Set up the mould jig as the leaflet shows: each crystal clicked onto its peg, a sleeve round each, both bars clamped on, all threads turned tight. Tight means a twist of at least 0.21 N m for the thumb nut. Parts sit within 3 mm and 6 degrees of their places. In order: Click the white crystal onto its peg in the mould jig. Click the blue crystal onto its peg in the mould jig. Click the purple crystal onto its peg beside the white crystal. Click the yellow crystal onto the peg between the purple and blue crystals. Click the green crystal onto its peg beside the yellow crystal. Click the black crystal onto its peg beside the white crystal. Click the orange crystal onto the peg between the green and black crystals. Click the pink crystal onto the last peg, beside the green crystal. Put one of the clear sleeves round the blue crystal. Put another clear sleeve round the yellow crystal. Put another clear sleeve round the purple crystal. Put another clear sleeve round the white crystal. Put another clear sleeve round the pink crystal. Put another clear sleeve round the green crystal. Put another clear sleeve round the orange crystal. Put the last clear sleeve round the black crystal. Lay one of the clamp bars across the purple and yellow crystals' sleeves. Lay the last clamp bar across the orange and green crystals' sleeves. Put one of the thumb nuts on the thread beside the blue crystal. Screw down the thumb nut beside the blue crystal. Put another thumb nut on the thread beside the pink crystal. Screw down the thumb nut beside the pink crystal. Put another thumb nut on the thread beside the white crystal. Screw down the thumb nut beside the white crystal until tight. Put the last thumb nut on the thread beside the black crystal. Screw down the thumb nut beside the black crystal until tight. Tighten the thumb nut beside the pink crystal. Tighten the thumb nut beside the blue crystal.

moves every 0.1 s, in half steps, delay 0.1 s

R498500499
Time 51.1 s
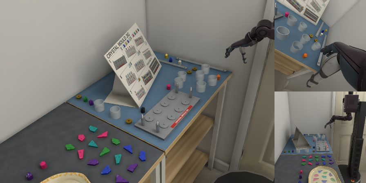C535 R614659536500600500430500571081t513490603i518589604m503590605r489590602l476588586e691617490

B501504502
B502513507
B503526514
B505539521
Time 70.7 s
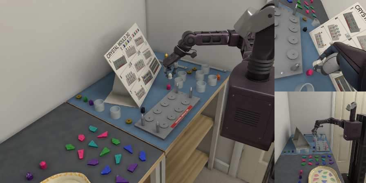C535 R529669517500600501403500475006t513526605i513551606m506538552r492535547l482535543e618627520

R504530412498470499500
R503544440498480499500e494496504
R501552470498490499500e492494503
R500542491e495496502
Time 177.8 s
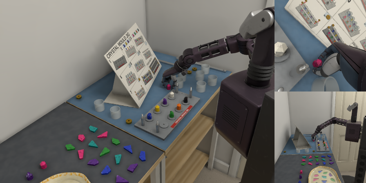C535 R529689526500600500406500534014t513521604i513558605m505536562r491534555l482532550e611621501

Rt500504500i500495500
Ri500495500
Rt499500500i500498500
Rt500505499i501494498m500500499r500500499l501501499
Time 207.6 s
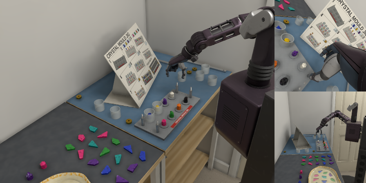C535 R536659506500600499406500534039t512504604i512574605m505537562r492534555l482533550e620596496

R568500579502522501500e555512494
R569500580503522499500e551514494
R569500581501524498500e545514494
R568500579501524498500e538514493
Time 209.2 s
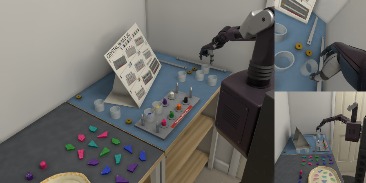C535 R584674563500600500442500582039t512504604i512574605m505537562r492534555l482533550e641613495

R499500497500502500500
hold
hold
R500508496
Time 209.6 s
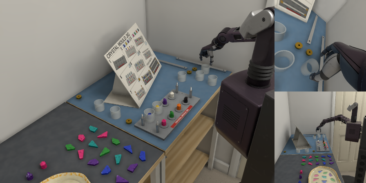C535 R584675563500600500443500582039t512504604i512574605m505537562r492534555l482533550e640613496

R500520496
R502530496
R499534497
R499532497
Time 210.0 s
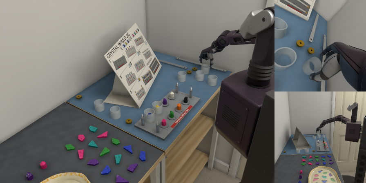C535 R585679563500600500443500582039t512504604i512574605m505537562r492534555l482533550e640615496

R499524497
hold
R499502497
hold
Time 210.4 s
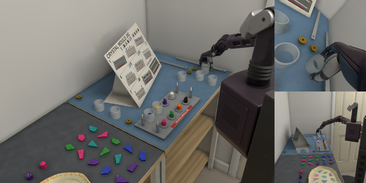C535 R585684563500600500443500582039t512504604i512574605m505537562r492534555l482533550e640618496

Rt500506500i500496500
hold
Ri500496500
Rt500504500i500495500
Rt500504500i500495500
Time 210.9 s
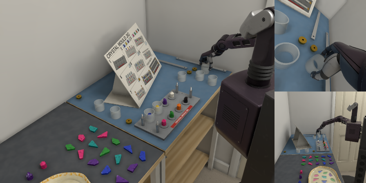C535 R585684563500600500443500582032t512509604i512570605m505537562r492534555l482533550e640618496

Rt500504500i500495500
Rt501500500i500499500
Rt501505500i501495500m500500499r500500499l500500499
Rt501509499i501491499m500500497r500500497l501500498
hold
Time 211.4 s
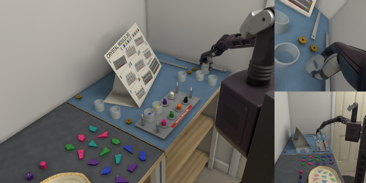C535 R585684563500600500443500582029t513510604i512567605m505537562r492534555l482533550e640618496

Rt500510499i501490499m500500497l501501498
Rm500500497r500500498l501500498
Rr500500498
Rm500500497r500500498l500500498
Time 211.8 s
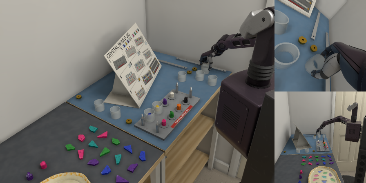C535 R585684563500600500443500582028t513512604i513566605m505537558r492534552l483533547e640618496

hold
Rm500500498r500500498l500500498
Rm500500498r500500498l500500498
R497496497
hold
Rm500501498r500501499l500501499
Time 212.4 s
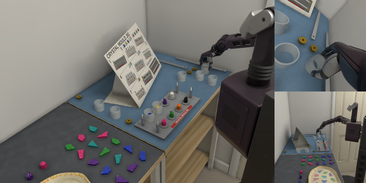C535 R584684563500600500443500582028t513512604i513566605m505537554r492534549l482533544e640618496

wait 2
R498468495500494500500
R494438489500490500500r499501499l500501500
R481416474502486501500
R465414460500484500500
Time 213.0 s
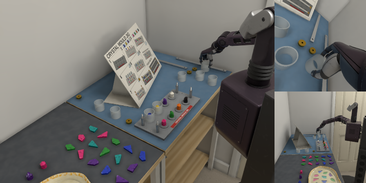C535 R584678562500600500440500580028t513512604i513566606m505538552r492535548l482534543e641616496

R451424443500482500500
R441442432500482500500e499462493
R432462421500482500500e494466495
R430478418498482499500e487474499
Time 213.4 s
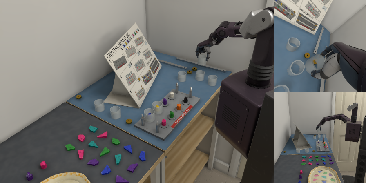C535 R575663552500600501431499572028t513512604i513566606m505538552r491535547l482535543e643608494

R429490415500482500500e481482503
R428494417500482500500e477482503
R427498414500482500500e469482506
R427498414498482499500e462482507
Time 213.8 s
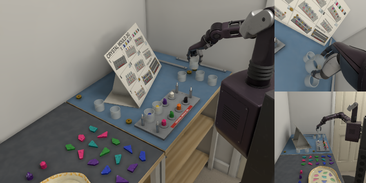C535 R560660535500600501422499563028t513512604i513566606m505538552r491535547l482535543e639603494

R427498414499482502500e457484507
R427500414499482502500e453486507
R429500415500482500500e447486507
R427500414500482500500e440486506
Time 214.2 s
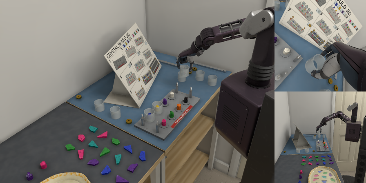C535 R545660518500600501415499553028t513512604i513566606m505538552r491535547l482535543e630599495

R428498417500482500500e437488504
R429498415500482500500e431490502
R429500415499482502500e428492498
R431506420499484502500e429496497
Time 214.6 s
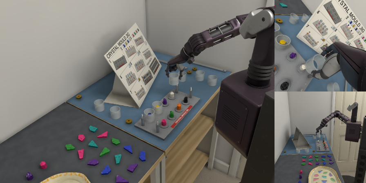C535 R530660501500600501409500541028t513512604i513566606m505538552r491535547l482535543e616597496

R454534446500490500500e444518503
R479564473500494500500e466538511
R495570491e481546513
R499560497e489540510
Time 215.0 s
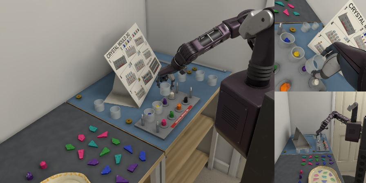C535 R521666489500600501406500533028t513512604i513566606m505538552r491535547l482535543e605600497

R499534497
R499512497
hold
hold
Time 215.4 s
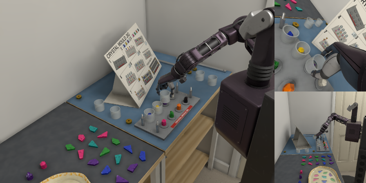C535 R520675489500600501406499533028t513512604i513566606m505538552r491535547l482535543e603605498

R500510500
R499520502
R499524502
R498522499
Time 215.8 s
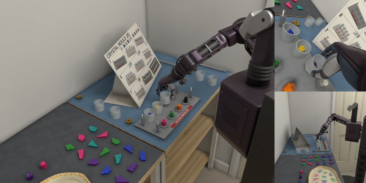C535 R520677489500600501406499533028t513512604i513566606m505538552r491535547l482535543e603607498

R499518497500500500500
R499512497
R499506497
R499502497
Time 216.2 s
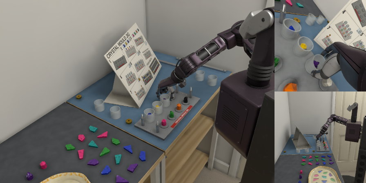C535 R520681490500600500406499533028t513512604i513566606m505538552r491535547l482535543e602610499

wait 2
Rt501505500i500495500
Rt501500500i500499500
Rt500498500i500502500
Rt500496500i500504500
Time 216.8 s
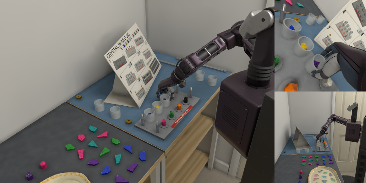C535 R520681489500600501406499533029t513511604i512567606m505538552r491535547l482535543e602610499

Rt499495500i500504500
Rt500497500i500504500
Rm500499504r500499504l500499503
Rm500499505r500499503
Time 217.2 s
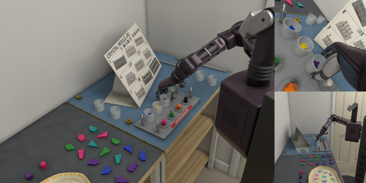C535 R520681489500600501406499533036t512507604i512572606m505538552r491535547l482535543e602610499

Rr500498504l500498505
R499498497m500500505r500499504
R499482497t500497500i500502500m500500505l500500502
R499454497r500501503l501500501
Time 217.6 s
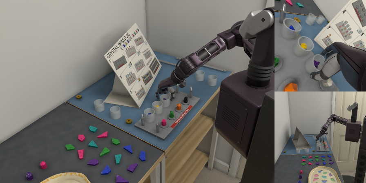C535 R520681489500600500406500533036t513506604i513572606m505537558r491533553l481533548e602610499

R515438507t500498500m500500503r500500502l501500501
R539436524e552448491
R565452540l500500501
R584472553l500500501
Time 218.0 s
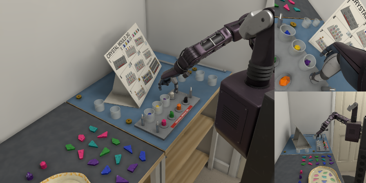C535 R526669493499600501406499533039t512504604i512574606m505537562r491533555l482533549e608602498

R592490559
R592498559
R592500559e589508483
R592500559499500497500
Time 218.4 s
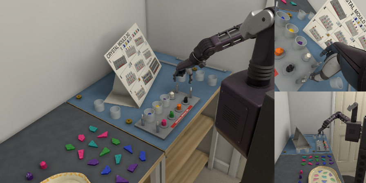C535 R545667505499600501406499533039t513504604i512574606m505537562r491533555l482533550e628601496

R593498557
R592498559
R592500559
R592502559e562528473
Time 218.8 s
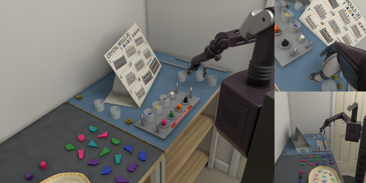C535 R564667518500600500406500533039t513504604i512574606m505537562r491533555l482533550e646605491

R588506557e554524474
R585516554
R566526543
R542536528
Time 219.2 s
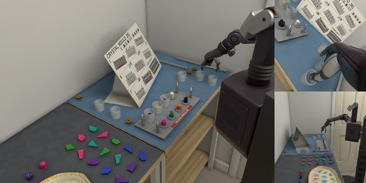C535 R583669530500600500406500533039t513504604i512574606m505537562r491533555l482533550e657611486

R520532514
R507518503
hold
hold
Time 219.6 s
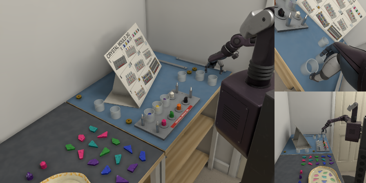C535 R587674533500600500406500533039t513504604i512574606m505537562r491533555l482533550e659615486

R499510497
R500522496
R500532496
R499534497
